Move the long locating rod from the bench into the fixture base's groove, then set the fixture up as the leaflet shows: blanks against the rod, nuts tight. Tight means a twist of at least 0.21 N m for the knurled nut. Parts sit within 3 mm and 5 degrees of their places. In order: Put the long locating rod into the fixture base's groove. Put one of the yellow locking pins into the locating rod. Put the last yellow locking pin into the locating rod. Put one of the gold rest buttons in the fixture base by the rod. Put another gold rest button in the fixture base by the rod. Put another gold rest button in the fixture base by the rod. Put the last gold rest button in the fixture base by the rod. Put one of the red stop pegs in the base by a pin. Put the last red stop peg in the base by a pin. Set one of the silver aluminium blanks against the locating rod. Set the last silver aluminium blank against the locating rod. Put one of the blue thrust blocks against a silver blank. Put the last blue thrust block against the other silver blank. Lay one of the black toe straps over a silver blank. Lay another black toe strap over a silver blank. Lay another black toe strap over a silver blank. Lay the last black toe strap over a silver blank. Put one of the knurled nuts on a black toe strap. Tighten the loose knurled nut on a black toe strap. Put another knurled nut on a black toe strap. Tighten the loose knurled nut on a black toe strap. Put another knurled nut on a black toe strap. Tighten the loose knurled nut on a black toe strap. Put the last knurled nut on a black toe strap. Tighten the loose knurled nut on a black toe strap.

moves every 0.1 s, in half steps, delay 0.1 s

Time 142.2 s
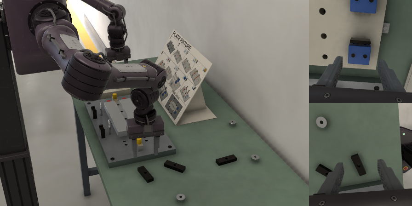C531 R490701506500600501402500480057e450602449 L454716686500600500595500533060e392609701

R519492441
R511496467499502502500
R504498486
hold
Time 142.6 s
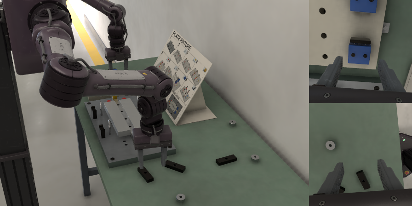C531 R494699495499600500402499482057e445602448 L454716686500600500595500533060e392609701

hold
hold
hold
hold
R495498501 L496500502
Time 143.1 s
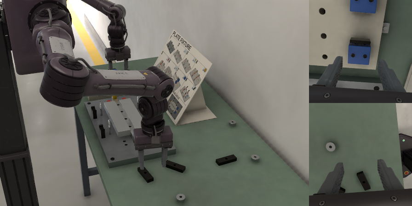C531 R494699495499600500402499482057e445602448 L454716686500600500595500533060e392609701

hold
hold
hold
L496506500
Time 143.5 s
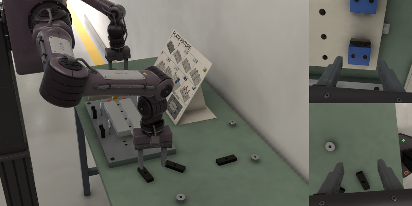C531 R494699495499600500402499482057e445602448 L454716686500600500595500533060e391609701

L496516500501498498500
L496528500
L496534500
L496530500
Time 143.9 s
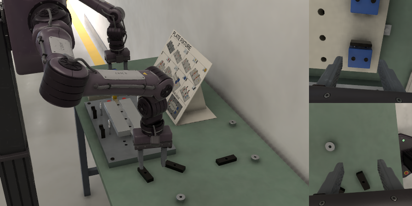C531 R494699495499600500402499482057e445602448 L453721686500600500594500534060e393611700

L497520501
L498510499
R498500499 L498502499
hold
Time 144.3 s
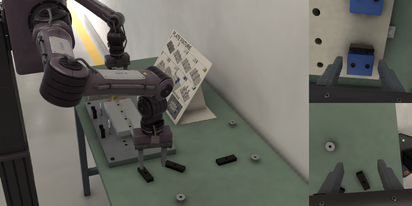C531 R494699495499600500402499482057e445602448 L453725686500600500594500533060e394612700

L497498501500500500460
L497498501500500500460
L498498499500500500460
hold
L498500499500500500460
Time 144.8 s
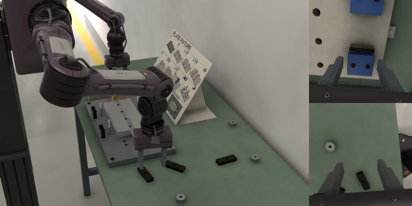C531 R494700495499600500402499482057e445602448 L453724686500600500594500533044e394612700

L497500501500500500490
L497500501500500500490
L497500501500500500490
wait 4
L497484501
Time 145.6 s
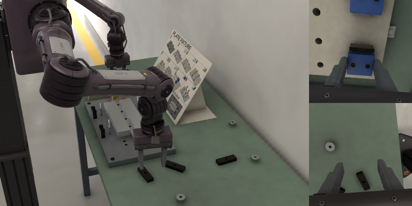C531 R494700495499600500402499482057e445602448 L453724686500600500594500533043e394612700

L498464499
L503436490
L506416478
L513422452
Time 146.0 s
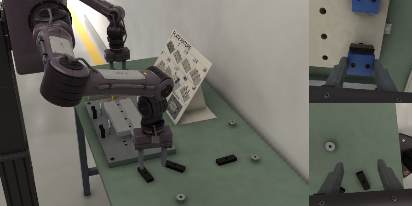C531 R494699495499600500402499482057e445602448 L454712684500600500594500533043e390608701

L521440426e536490498
L528466410e559496495
L530488404
L529502401
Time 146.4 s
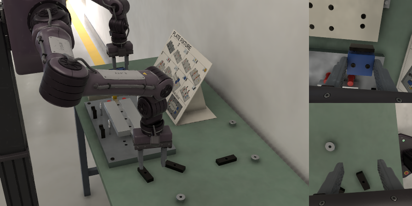C531 R494699495499600500402499482057e445602448 L458704669500600500594500533043e396607701

L530504399
L527502400
L527502400e593506462
L528502398e597496455
